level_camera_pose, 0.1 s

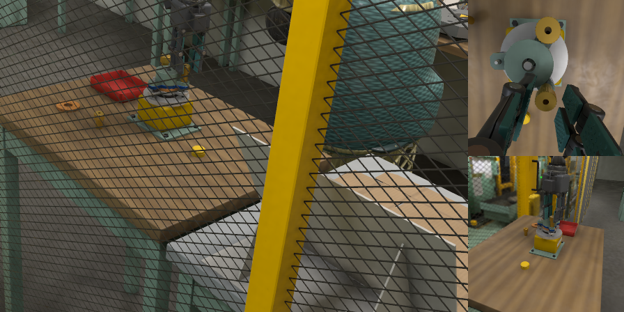R -50 551 1507, -1 100 0, 87 1 50, 35. Camera 726, 5 46 89, 99 -12 0
R488638627499600500587501550035

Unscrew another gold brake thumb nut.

R488638627499600500586501551000
